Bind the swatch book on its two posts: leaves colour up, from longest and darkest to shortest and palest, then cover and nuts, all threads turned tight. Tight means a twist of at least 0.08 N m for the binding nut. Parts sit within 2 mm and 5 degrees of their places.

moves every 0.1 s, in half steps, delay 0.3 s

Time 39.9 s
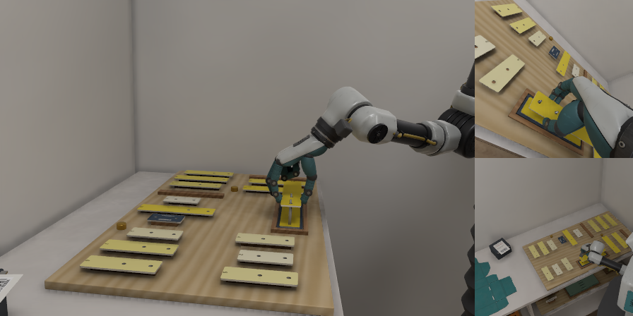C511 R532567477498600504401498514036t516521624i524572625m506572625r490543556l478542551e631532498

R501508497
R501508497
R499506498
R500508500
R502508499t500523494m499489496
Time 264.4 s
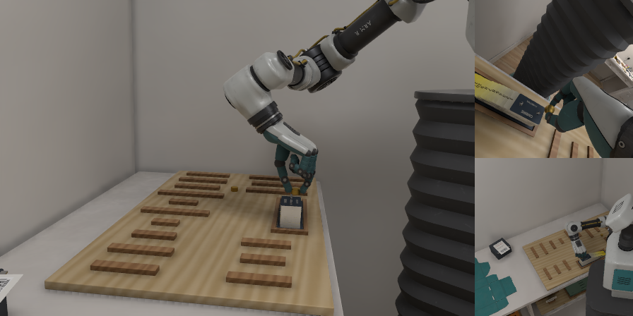C511 R533558466501600500599499486006t515532624i516561625m506545563r490543556l478542551e552498529

R501498497
hold
R498500501
R497502506
R496504509
R497504506
R498504505
R498504505
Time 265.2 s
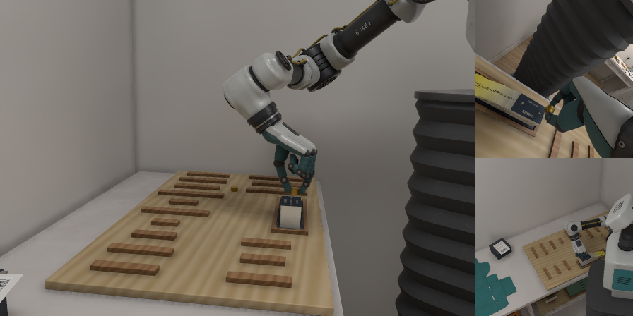C511 R532559466502600500599498486006t515532624i516561625m506545563r490543556l478542551e551497529

R497504506
R497504504
R500504500
R501504497
R501504497
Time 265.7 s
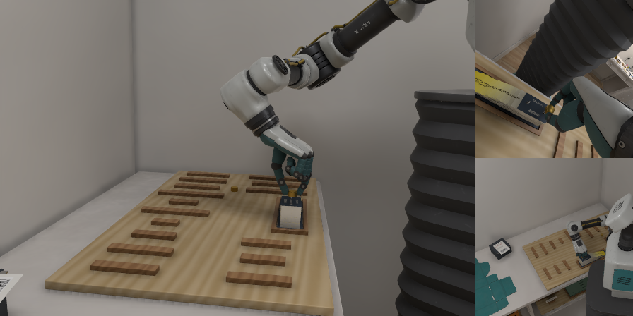C511 R531561469502600500599498486006t515532624i516561625m506545563r490543556l478542551e551496530

R501504497
R501502497
R501502497
hold
R502502499
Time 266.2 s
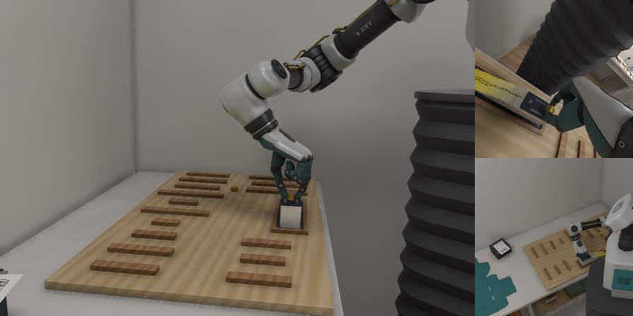C511 R531562469502600500599498486006t515532624i516561625m506545563r490543556l478542551e553498529

hold
R502500499
hold
hold
hold
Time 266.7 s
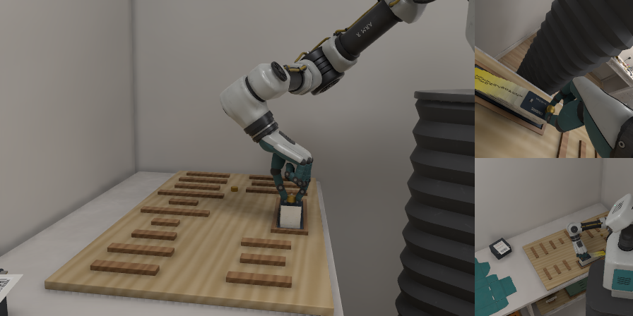C511 R531563469502600499599498486006t515532624i516561625m506545563r490543556l478542551e553499529

hold
hold
R499498498
hold
R501498497
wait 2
